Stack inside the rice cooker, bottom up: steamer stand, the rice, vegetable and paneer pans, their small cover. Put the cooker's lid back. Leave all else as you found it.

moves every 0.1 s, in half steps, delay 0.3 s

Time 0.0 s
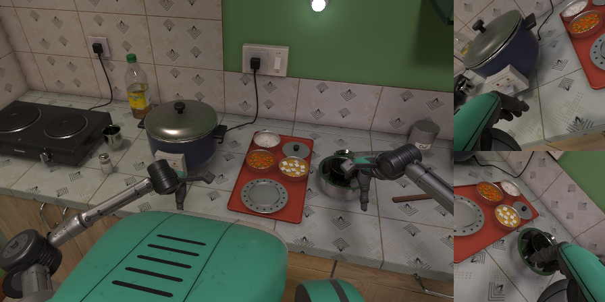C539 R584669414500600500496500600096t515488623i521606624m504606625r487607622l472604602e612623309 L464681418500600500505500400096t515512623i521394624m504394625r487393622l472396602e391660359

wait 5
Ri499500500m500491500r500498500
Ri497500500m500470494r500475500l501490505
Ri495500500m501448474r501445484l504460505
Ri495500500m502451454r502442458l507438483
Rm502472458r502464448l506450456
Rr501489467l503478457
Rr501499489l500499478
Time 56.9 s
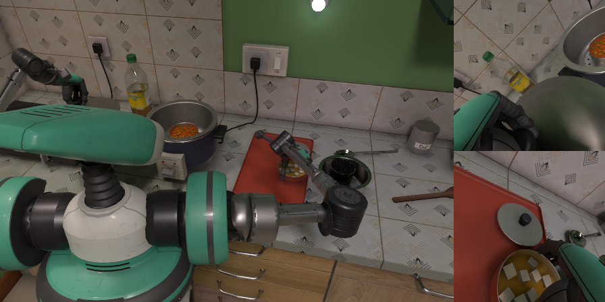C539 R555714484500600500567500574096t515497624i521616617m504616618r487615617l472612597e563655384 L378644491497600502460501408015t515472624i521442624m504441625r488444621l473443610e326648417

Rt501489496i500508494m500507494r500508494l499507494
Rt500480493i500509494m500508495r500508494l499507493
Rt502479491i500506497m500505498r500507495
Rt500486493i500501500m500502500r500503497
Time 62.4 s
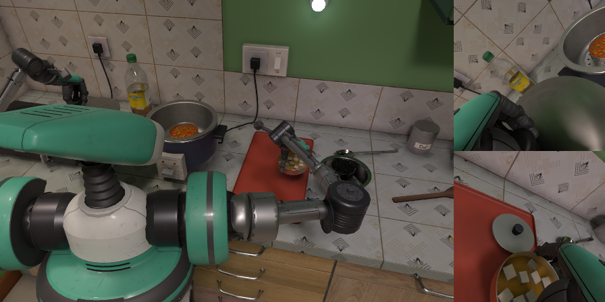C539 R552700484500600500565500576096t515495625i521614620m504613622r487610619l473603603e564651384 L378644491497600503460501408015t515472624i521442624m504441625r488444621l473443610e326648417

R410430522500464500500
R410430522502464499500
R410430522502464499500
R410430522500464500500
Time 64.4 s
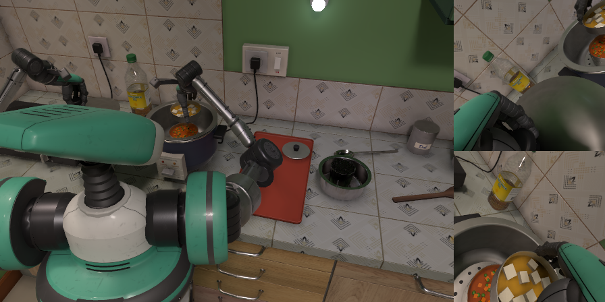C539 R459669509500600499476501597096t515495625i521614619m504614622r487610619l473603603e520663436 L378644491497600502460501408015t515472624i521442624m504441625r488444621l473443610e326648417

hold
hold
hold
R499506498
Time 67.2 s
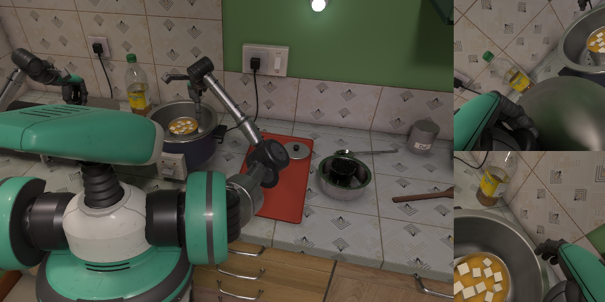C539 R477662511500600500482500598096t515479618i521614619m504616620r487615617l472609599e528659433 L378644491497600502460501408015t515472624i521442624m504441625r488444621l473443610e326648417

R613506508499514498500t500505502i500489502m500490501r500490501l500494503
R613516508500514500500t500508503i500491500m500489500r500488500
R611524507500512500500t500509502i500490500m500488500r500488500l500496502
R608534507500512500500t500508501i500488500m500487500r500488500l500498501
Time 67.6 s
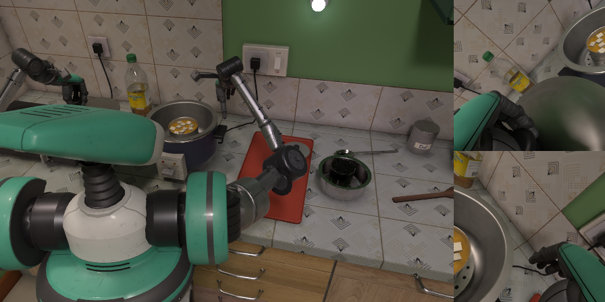C539 R500662512500600500491500600096t515486622i521598626m504601625r487599622l472598605e539658425 L378644491497600502460501408015t515472624i521442624m504441625r488444621l473443610e326648417

R605542506500512500500t500508500i500488500m500488500r500488500l501494502
R599552505500510500500t500511500i500489500m500488500r500488500l501489502
R595560506499510498500t500514500i500488500m500488500r500489500l500487501
R592566506499510498500t500514500i500495500m500495500r500495500l500489500
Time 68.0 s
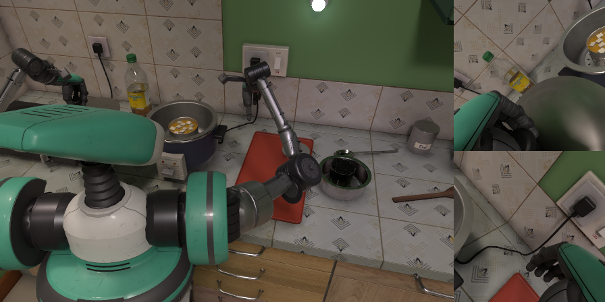C539 R522669513500600500500500600072t515497624i521584625m504585625r487584622l473593608e546660418 L378644491497600503460501408015t515472624i521442624m504441625r488444621l473443610e326648417

R590570505502510499500t500513500i500495500m500495500r500497500l499496500
R588572506502510499500t500507500i500499500m500500501l500495500
R585572506500510500500t500505500i500495499m500497500
R584570504500510500500t500501500i500499500m500499500l500499500
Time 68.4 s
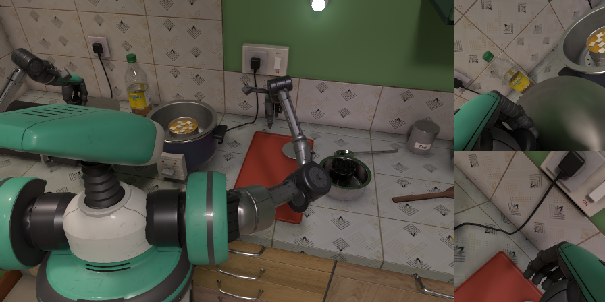C539 R542682514500600500507500600045t515514624i521574625m504575625r487574622l473579609e550662411 L378644491497600503460501408015t515472624i521442624m504441625r488444621l473443610e326648417

R580566505500508500500t500501500l500499500e503504490
R562554505502506499500t501511498i500496499m500497499
R544534503502506499500t500502500i500501500m500499500
R520518501t500503500i500499500m500499500
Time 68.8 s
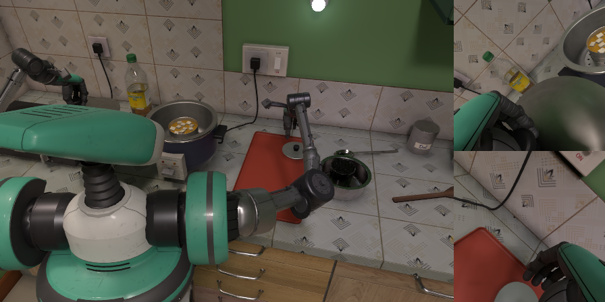C539 R559696515500600500513500599039t515518624i521572625m504573625r487573622l473576609e551665409 L378644491497600503460501408015t515472624i521442624m504441625r488444621l473443610e326648417

Rt499497501i500503501m500502501
Rm500501500
hold
R502504499
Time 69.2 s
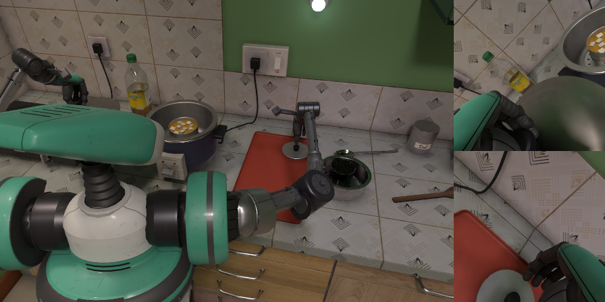C539 R565701515500600500516500599034t515522624i521571625m504572625r487573622l473575609e551665408 L378644491497600502460501408015t515472624i521442624m504441625r488444621l473443610e326648417

R502524499
R502544499
R502554499
R502546499
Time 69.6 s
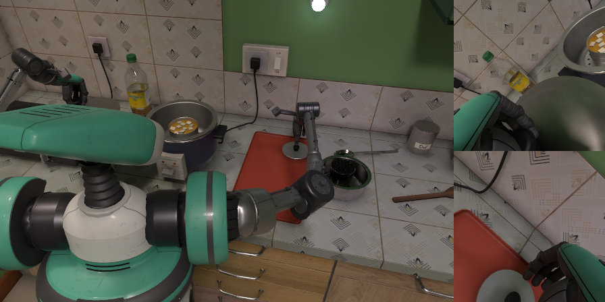C539 R565703515500600500516500599036t515521624i521572626m504572625r487573622l473575609e551665408 L378644491497600503460501408015t515472624i521442624m504441625r488444621l473443610e326648417

R502528499
hold
hold
Rt500503500i500496500m500498500r500497500l500498500
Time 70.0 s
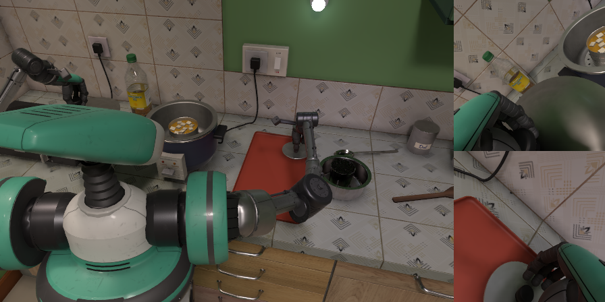C539 R565712515500600500516500599036t515521624i521573626m504572625r487573622l473575609e550668408 L378644491497600502460501408015t515472624i521442624m504441625r488444621l473443610e326648417

Rt500505500i500494500m500495500r500495500l500495500
R500500500t500505500i500494500r500495500
Rt500504500i500494500m500495500r500495500l500495500
Rt500504500i500494500m500495500r500495500l500495500
Rt500504500i500494500m500495500r500495500l500495500
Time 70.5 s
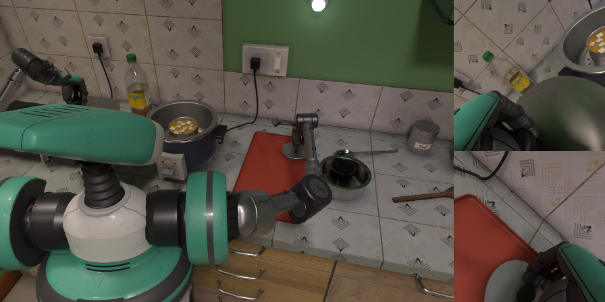C539 R565712515500600500516500599029t515524624i521568626m504569625r487570622l473571609e550668408 L378644491497600503460501408015t515472624i521442624m504441625r488444621l473443610e326648417

Rt500504500i500498499m500495500r500495500l500495500
Rt500504500m500495500r500495500l500495500
Rt500501500i500497499m501500500r500494500l500494500
Rt500506498i500494499m500500499r500495500l500495500
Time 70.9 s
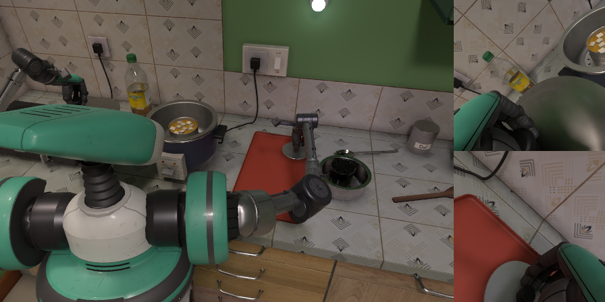C539 R565712515500600500516500599018t515529624i521562626m504563625r487563622l473565609e550668408 L378644491497600502460501408015t515472624i521442624m504441625r488444621l473443610e326648417

Rt501511496i500492498m500498498
Rt501513496m500497498
Rt501510497m500497499r500499500l500499500
Rt501509498
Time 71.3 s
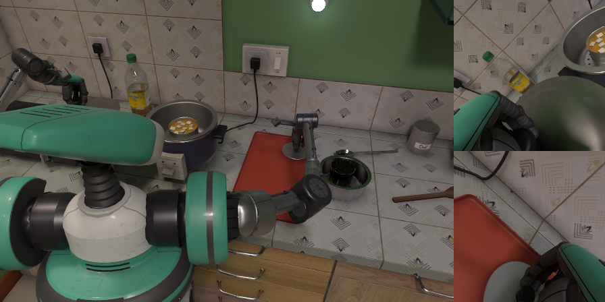C539 R565712515500600500516500599017t515530624i521561625m504562625r487557622l472559609e550669408 L378644491497600503460501408015t515472624i521442624m504441625r488444621l473443610e326648417

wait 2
R499500498
hold
R500496500
R502476499
R497450500
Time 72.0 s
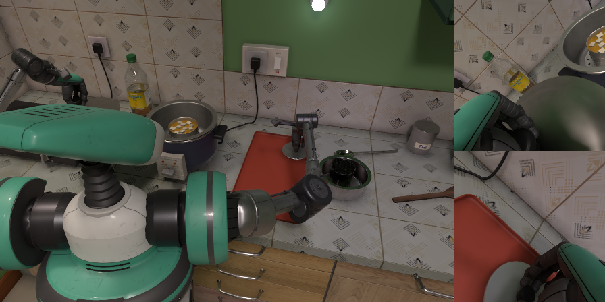C539 R565712515500600500516500599016t515530624i521560625m504562625r487555622l472557609e550669408 L378644491497600503460501408015t515472624i521442624m504441625r488444621l473443610e326648417

R482424498500496500500
R460412496500492500500
R435418495500486500500t501511497i499493498
R415428494500484500500t501513496i499492498m500497499
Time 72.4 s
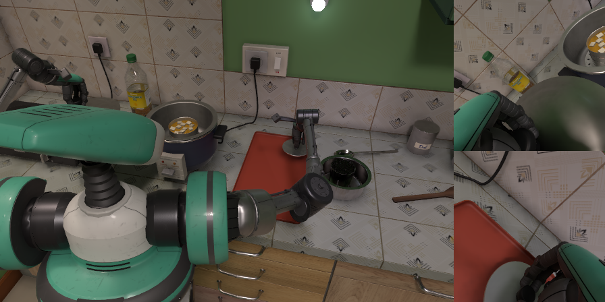C539 R564704515500600500515500599016t515530624i521560625m504562625r487555622l472557609e551666408 L378644491497600502460501408015t515472624i521442624m504441625r488444621l473443610e326648417

R406436496500482500500
R406434496500482500500t501514496i499490497m500496499r500499500
R409430493498484501500l500499500
R415426494498488501500
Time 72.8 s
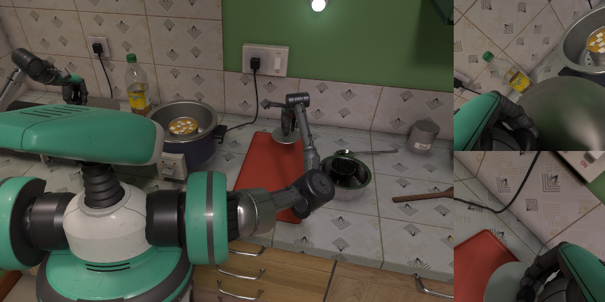C539 R548689514500600501504499600015t515531624i521561626m504562625r487555622l472557609e551664409 L378644491497600502460501408015t515472624i521442624m504441625r488444621l473443610e326648417

R425432495500490500500e487480526
R436440496500492500500
R443446496500492500500
R440450496500494500500
